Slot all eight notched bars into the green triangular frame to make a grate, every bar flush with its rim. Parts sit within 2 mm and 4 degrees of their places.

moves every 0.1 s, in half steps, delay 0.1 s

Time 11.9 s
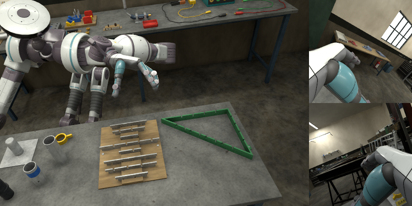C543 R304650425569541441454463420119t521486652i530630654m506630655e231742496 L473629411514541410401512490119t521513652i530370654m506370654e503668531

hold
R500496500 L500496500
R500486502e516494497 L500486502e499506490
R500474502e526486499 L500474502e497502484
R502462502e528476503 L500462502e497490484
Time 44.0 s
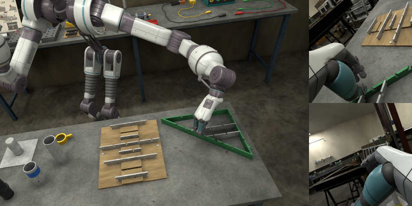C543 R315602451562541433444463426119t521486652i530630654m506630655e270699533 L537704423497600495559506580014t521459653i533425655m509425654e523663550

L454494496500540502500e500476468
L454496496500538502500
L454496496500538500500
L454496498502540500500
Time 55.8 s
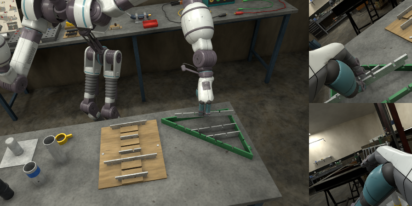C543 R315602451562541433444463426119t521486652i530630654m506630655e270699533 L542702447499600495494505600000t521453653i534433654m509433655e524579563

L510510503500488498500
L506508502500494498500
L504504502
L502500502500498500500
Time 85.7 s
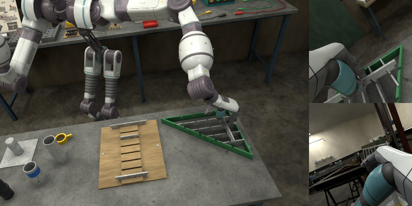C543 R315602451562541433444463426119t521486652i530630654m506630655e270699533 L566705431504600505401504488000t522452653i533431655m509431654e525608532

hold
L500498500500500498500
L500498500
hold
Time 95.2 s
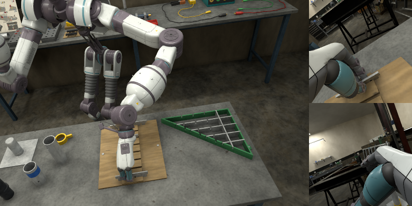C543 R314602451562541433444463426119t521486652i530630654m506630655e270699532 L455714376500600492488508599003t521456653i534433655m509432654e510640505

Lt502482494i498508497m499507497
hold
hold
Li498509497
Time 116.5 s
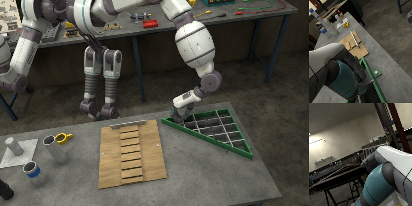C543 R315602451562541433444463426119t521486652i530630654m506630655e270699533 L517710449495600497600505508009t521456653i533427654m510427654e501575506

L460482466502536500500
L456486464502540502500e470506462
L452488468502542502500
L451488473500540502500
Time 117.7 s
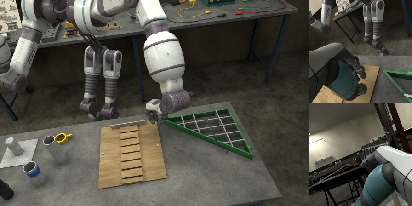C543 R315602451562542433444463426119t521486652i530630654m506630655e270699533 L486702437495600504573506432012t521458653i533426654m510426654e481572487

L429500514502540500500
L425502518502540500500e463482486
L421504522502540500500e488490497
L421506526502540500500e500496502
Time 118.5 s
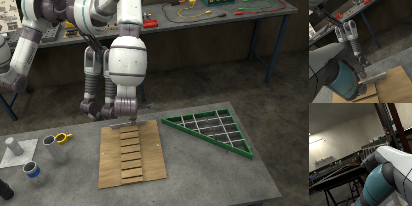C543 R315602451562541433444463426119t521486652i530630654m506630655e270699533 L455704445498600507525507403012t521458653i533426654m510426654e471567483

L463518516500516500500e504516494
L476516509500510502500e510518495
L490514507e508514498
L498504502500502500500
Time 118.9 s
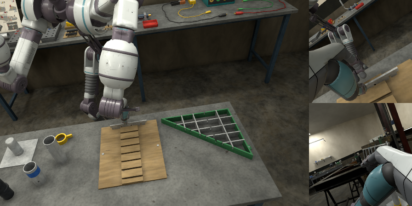C543 R314602451562541433444463426119t521486652i530630654m506630655e270699533 L447707448499600508512508401012t521458653i533426654m510426654e471569481

hold
hold
hold
L502502500
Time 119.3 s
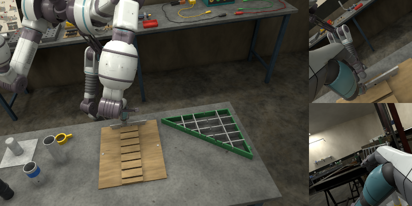C543 R314602451562541433444463426119t521486652i530630654m506630655e270699532 L446708449499600508511508401012t521458653i533426654m510426654e471570481

L502508498
L502516496498498500500
L500520498
L500520500
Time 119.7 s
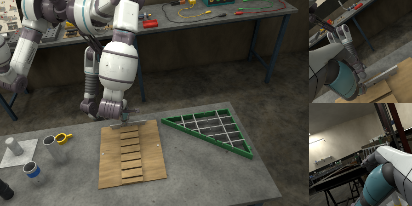C543 R315602451562541433444463426119t521486652i530630654m506630655e270699532 L447709448499600507512507401012t521458653i533426654m510426654e471571480

L500520500
L500520500
L498516500
L500510500
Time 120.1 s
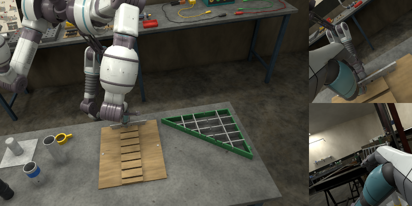C543 R314602451562541433444463426119t521486652i530630654m506630655e270699532 L446713448499600507512507401012t521458653i533426654m510426654e471573479

L500504500
hold
hold
Lt500497500i500502500m500503500
Lt500496500i500504500m500505500
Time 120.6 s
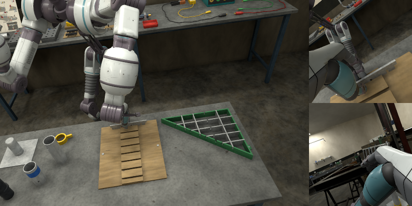C543 R315602451562541433444463426119t521486652i530630654m506630655e270699532 L446715448499600507512507401012t521458653i533426654m510426654e471574478

L500500502
Lt500496500i500504500m499505500
Li500504500m499505500
Lt500501500i500505500m499500500
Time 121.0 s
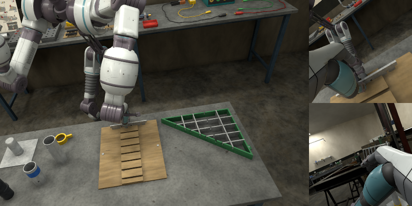C543 R315602451562541433444463426119t521486652i530630654m506630655e270699532 L446715448499600507512507401003t521454653i534430655m509431655e471574478

Lt500497499i500501499m500502498
Lt501490497i499503498m500505497
Lt502483494i498505497m500508496
Lt502483494i498507497
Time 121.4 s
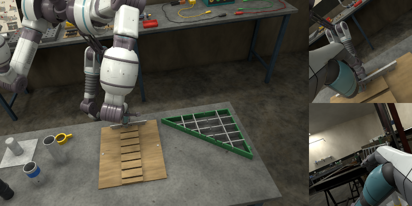C543 R315602451562541433444463426119t521486652i530630654m506630655e270699532 L446715448499600507512507401001t521453653i534432654m509432654e471574478

hold
Lm499508497
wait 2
L500490500
L502478500
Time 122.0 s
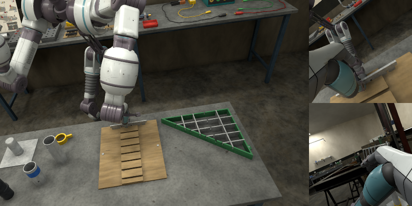C543 R315602451562541433444463426119t521486652i530630654m506630655e270699532 L446715448499600507512507401000t522452652i533432654m510432654e471574478

L510464499500504500500
L520458499500510500500
L538460498500518500500
L558468495500524498500
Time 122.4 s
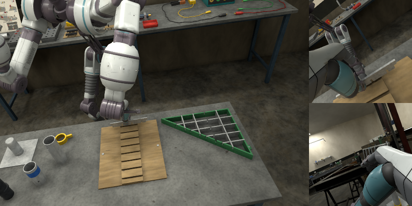C543 R315602451562541433445463426119t521486652i530630654m506630655e270699532 L448709448499600507509507401000t522452652i533432654m510432654e472570481

L574476494500530498500
L582480492500536498500
L586482494500538498500
L586484494500538498500
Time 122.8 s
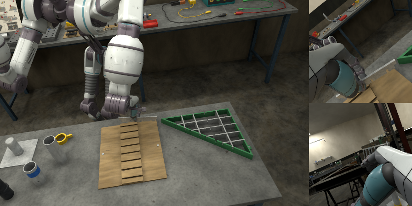C543 R315602451562541433445463426119t521486652i530630654m506630655e270699533 L462703447500600506488506401000t522452652i533432654m509432654e475567486

L586488494500538498500e509484516
L588490493500538498500
L588490493500538498500
L588492493498540498500
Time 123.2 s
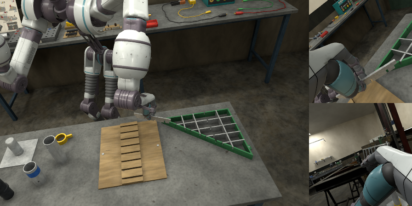C543 R315602451562541433445463426119t521486652i530630654m506630655e270699533 L480701446502600506462506407000t522452652i533432654m510432654e479564490

L588494493498540498500
L586494494498538496500
L588496493498538496500
L588496493498538498500e513488523
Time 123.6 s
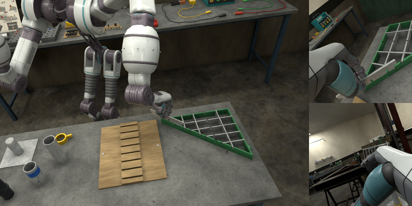C543 R315602451562541433445463426119t521486652i530630654m506630655e270699533 L498700445503600504439505421000t522452652i533432654m510432654e483562495

L588498493498538498500
L588498493498540498500
L588500493498540498500
L588502495498538498500
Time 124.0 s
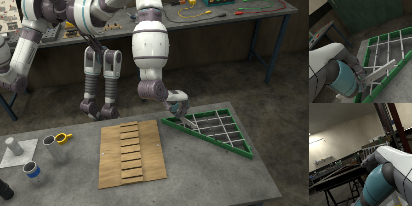C543 R314602451562541433445463426119t521486652i530630654m506630655e270699533 L516700443504600502420505441000t522452652i533432654m509433654e487561500

L588504493498538498500
L586506494498538498500
L580508494498536498500
L572510494498532500500
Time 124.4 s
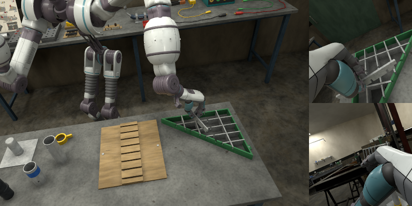C543 R315602451562541433445463426119t521486652i530630654m506630655e270699533 L534701442505600500407505464000t522452652i533432654m510432654e492561506

L560512495498526500500
L550514497498522498500
L534514498498514498500
L520514497498508498500
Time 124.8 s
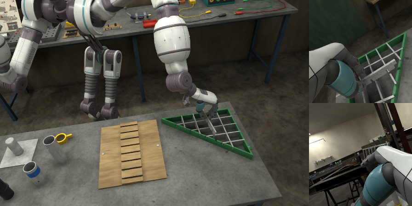C543 R315602451562541433445463426119t521486652i530630654m506630655e270699533 L547704441504600499402504483000t522452652i533432654m509433654e496563509

L508508498
L504504500500502500500
hold
Lt500485495i499507498m499508496
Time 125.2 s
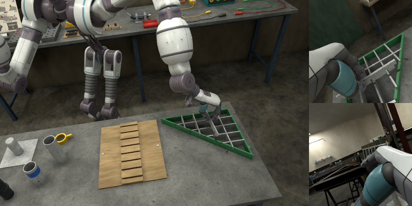C543 R315602451562541433444463426119t521486652i530630654m506630655e270699533 L549706441505600499401504487000t522452652i533432654m509433654e497565509

hold
hold
L500500500500504500500
L500504500502508498500
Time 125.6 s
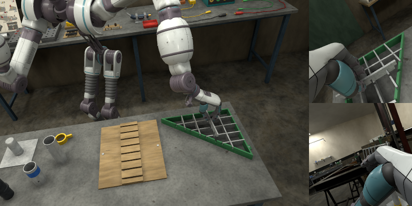C543 R315602451562541433444463426119t521486652i530630654m506630655e270699533 L550706441505600499401504487000t521452653i533432654m509433654e497565509

L500508500504508498500
L500510500
L500508500
L500508500
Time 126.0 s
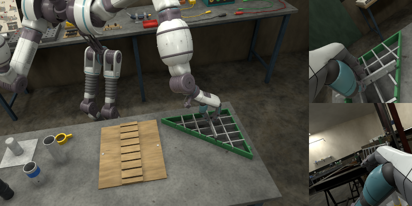C543 R315602451562541433444463426119t521486652i530630654m506630655e270699533 L550707441505600500401505492000t521452653i533432654m509433654e497566508

L498508500
L498510500
L500510500
L500510500
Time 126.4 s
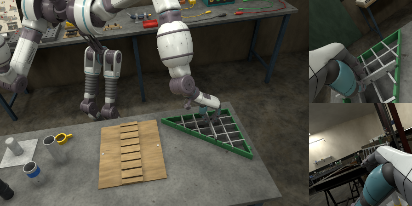C543 R315602451562541433444463426119t521486652i530630654m506630655e270699533 L550710441505600500401505491000t521452653i533432654m509433654e498567508

L500508500
L500508500
L500508500
L500510502
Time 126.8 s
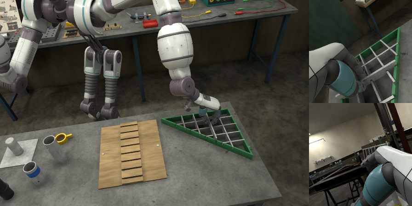C543 R315602451562541433444463426119t521486652i530630654m506630655e270699533 L550712441505600500401505491000t521452653i533432654m509433654e499569507

L500510502
L500510500
L500510500
L500508500
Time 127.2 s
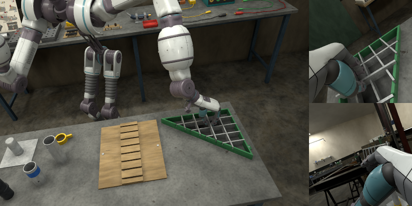C543 R315602451562541433444463426119t521486652i530630654m506630655e270699533 L550714441505600500401505491000t521452653i533432654m509433654e499571507

L500508500
L500508500
L500508500
hold
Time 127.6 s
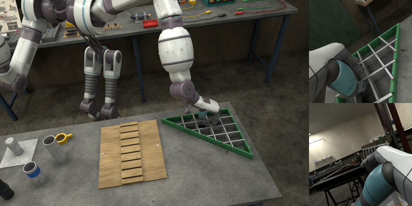C543 R315602451562541433444463426119t521486652i530630654m506630655e270699533 L550716441505600500401505491000t521452653i533432654m509433654e500572506

hold
L500502500t501488496i499505498m499506497
Lt500496499i500502499m500502499
Lt500501500i500499500m500499500
hold
Lt500501500i500499500m500499500
Lt500501500i500499500m500499500
Lt500503500i500497500m500497500
Lt500506500i500494500m500493500
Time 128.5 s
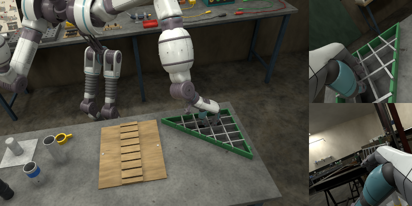C543 R315602451562541433444463426119t521486652i530630654m506630655e270699533 L550717441505600500401505491004t521455653i534430654m510431655e500573506

Lt500505500i500493500m500494500
Lt500502500i500494500
L500498500i500496500
L500490500
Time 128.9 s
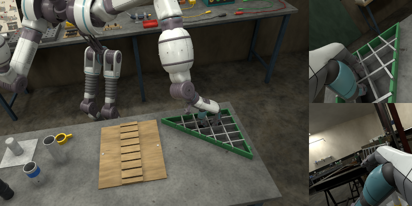C543 R314602451562541433444463426119t521486652i530630654m506630655e270699533 L550717441505600500401505491016t521460653i533423654m510424654e500573506

L500478500i500501500
L500462500i500502500
L498448500498500500500i500503500
L498434502494502494500e470444510
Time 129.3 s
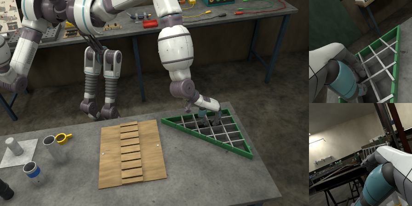C543 R315602451562541433444463426119t521486652i530630654m506630655e270699533 L550713441505600500401505491016t521459653i534423654m510424655e499569507

L498426502487502489500
L496422504481502481500
L494426504477500477500
L494434506475500473500
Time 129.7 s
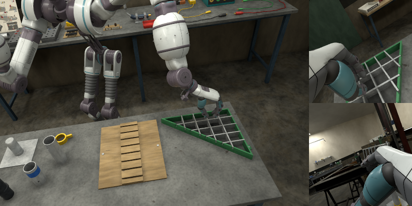C543 R315602451562541433444463426119t521486652i530630654m506630655e270699533 L550698441513599491401512492015t521459653i534425654m510424655e492557509

L496442506475500473500
L496450504475502473500
L496452502475502475500
L496458504473502475500
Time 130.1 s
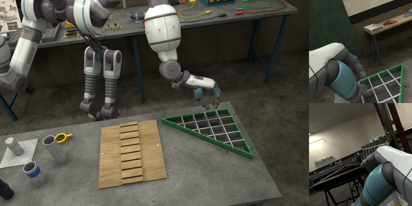C543 R314602451562541433444463426119t521486652i530630654m506630655e270699533 L549685441531592474405529489015t521459653i534425654m510424655e487549512

L496460504473502473500
L496464504475502475500
L498470502477500477500
L498476500479500481500
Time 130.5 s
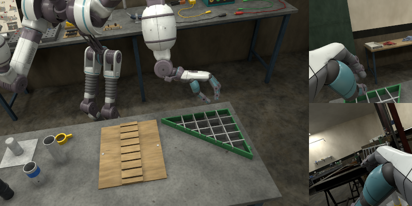C543 R314602451562541433444463426119t521486652i530630654m506630655e270699533 L549675442545578458411542483015t521459653i534425654m510424655e488548515

L498482500483502483500
L498486500487502487500
L500490502489500491500
L500494500
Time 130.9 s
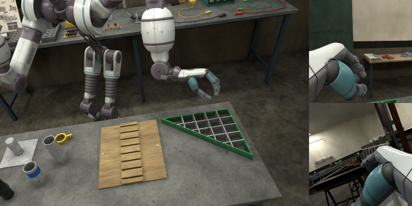C543 R315602451562541433444463426119t521486652i530630654m506630655e270699533 L549670441554567448416550478015t521459653i534425654m510424655e489550514

hold
hold
hold
hold
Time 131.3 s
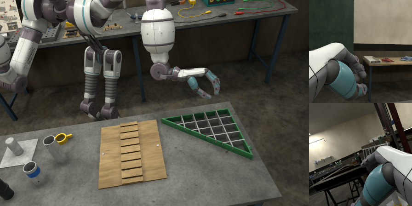C543 R315602451562541433444463426119t521486652i530630654m506630655e270699533 L549669441555564447417551477015t521459653i534425654m510424655e490550514

hold
hold
hold
hold
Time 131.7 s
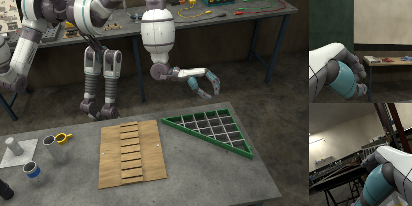C543 R315602451562541433444463426119t521486652i530630654m506630655e270699533 L549669441555564447417551477015t521459653i534425654m510424655e490550514

hold
hold
hold
hold
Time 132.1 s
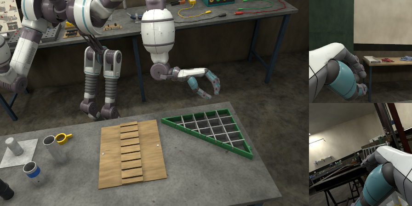C543 R315602451562541433444463426119t521486652i530630654m506630655e270699533 L549669441555564447417551477015t521459653i534425654m510424655e490550514

done
